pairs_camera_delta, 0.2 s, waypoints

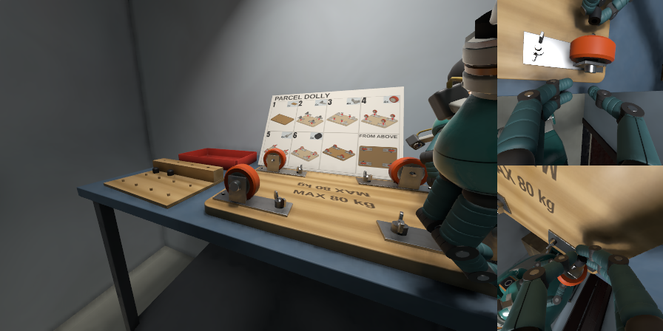R 283 44 233, -46 86 -20, 86 49 11, 4, tips 0 -13 145, 12 2 144, -12 16 147. L 219 73 131, 48 80 36, 84 -29 -46, 22, tips 0 21 145, 12 -19 146, -12 -19 147. Base. Camera 158, 0 -97 -25

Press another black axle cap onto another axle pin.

R: position x=-7 y=+3 z=-13 rotation rx=+2.2 ry=-1.8 rz=-1.8 grip=-4 thumb thumb_x=+0 thumb_y=+4 thumb_z=-2 index index_x=+0 index_y=-1 index_z=+0 middle middle_x=+0 middle_y=-8 middle_z=-3 | L: position x=+1 y=+0 z=+17 rotation rx=-0.2 ry=+0.0 rz=+0.1 grip=+1 index index_x=+0 index_y=+1 index_z=+0 middle middle_x=+0 middle_y=+0 middle_z=+0 | base forward=+0 left=-1 turn_left=+0.0
